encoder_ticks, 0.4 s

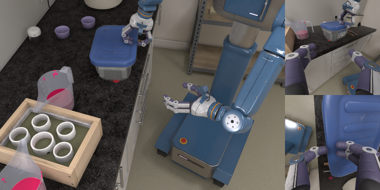R joints 159 46 137 -95 -51 124, 401 -361 130, 12 -24 -96, 46 -84 27, 17, tips 0 -19 130, 12 15 130, -12 15 130. L joints 105 -10 66 79 -84 -53, 569 -75 141, -25 -94 -24, -97 26 0, 84, tips 0 51 146, 12 -50 147, -12 -50 147. Torso joints 835. Camera 1191 136 836, -59 -33 -74, -52 86 3
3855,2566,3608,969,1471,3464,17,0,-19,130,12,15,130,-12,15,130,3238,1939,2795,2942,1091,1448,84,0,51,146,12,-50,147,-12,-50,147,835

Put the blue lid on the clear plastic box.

3839,2538,3622,936,1489,3511,2,0,-13,128,12,9,126,-12,9,126,3237,1940,2794,2942,1090,1448,84,0,51,146,12,-50,147,-12,-50,147,835
